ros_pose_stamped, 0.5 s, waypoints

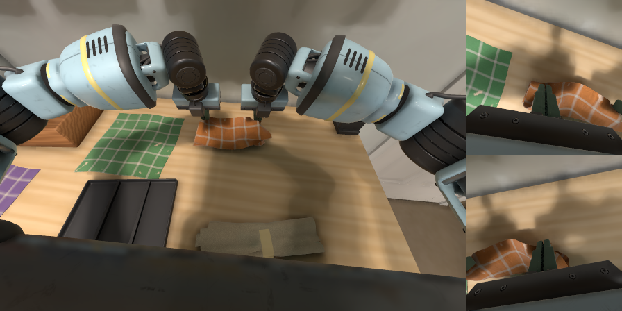R 602 -36 85, 35 2 -93, 6 -100 0, 2. L 591 127 84, 35 1 -94, 6 -100 1, 2. Base. Head 5 55. Camera 207 6 431, 57 5 -82, 9 -100 0
right_pose: {position: {x: 0.6016, y: -0.0356, z: 0.0845}, orientation: {x: -0.983, y: -0.028, z: -0.180, w: 0.004}}
right_gripper: {position: 0.0018}
left_pose: {position: {x: 0.5914, y: 0.1272, z: 0.0844}, orientation: {x: 0.984, y: 0.029, z: 0.178, w: 0.000}}
left_gripper: {position: 0.0017}
base: {forward: 0.0000, left: 0.0000, turn_left: 0.000}
head: {pan: 0.087, tilt: 0.961}

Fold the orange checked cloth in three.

right_pose: {position: {x: 0.6065, y: -0.0350, z: 0.1313}, orientation: {x: -0.959, y: -0.028, z: -0.281, w: 0.002}}
right_gripper: {position: 0.0000}
left_pose: {position: {x: 0.5963, y: 0.1271, z: 0.1313}, orientation: {x: 0.961, y: 0.029, z: 0.275, w: -0.001}}
left_gripper: {position: 0.0000}
base: {forward: 0.0001, left: 0.0001, turn_left: 0.000}
